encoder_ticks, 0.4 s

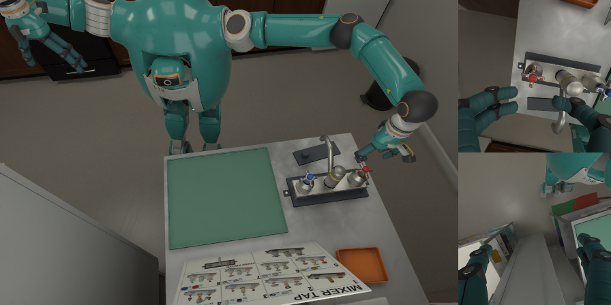R joints 120 86 -65 117 132 -110 -24, 289 -247 389, 0 0 -100, 0 100 0, 126, tips 0 -75 146, 12 74 147, -12 74 147. L joints 68 101 -63 65 -79 92 -85, 367 673 197, -2 5 -100, 39 -92 -5, 45, tips 0 32 129, 12 -30 130, -12 -30 130. Torso joints 485. Base. Camera 795 306 877, -50 -7 -86, -13 99 -1
3418,3032,1304,3378,3546,798,1781,126,0,-75,146,12,74,147,-12,74,147,2820,3194,1335,2784,1151,3100,1085,45,0,32,129,12,-30,130,-12,-30,130,485,0,0,2048

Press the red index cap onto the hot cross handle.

3418,3031,1304,3377,3546,799,1781,126,0,-75,146,12,74,147,-12,74,147,2887,3233,1388,2861,1138,3213,1152,48,0,33,129,12,-31,130,-12,-31,130,485,0,0,2048
